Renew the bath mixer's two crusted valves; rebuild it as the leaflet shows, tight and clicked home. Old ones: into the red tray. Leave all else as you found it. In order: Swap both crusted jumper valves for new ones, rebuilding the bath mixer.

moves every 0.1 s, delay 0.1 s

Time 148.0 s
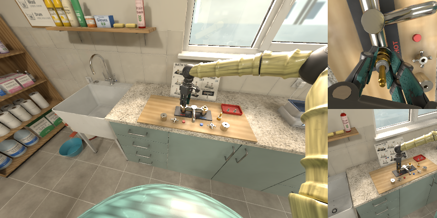C542 R536624407500600500426500432027e616528325

R498501502501552499500
R498501502501552500500e486482498
R499501502501551499500
R499501502500551499500e483482498
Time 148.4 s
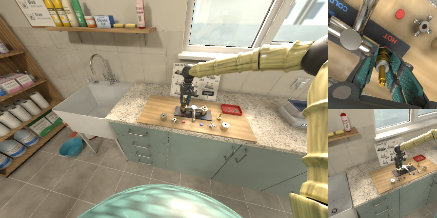C542 R536624407500600500400500504027e611521325

R499501502501552499500
R499500502501552499500e480480498
R500499502500552499500
R500498501500552499500e477479497
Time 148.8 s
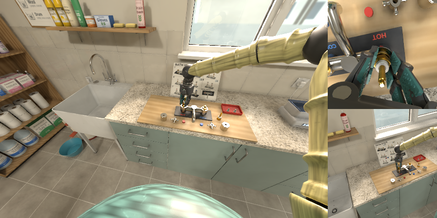C542 R536624407499600500431500573027e604512324

R500497501500552499500
R500495501500552499500e473478496
R500494501500548498500e473480496
R500494501500530498500e482487497
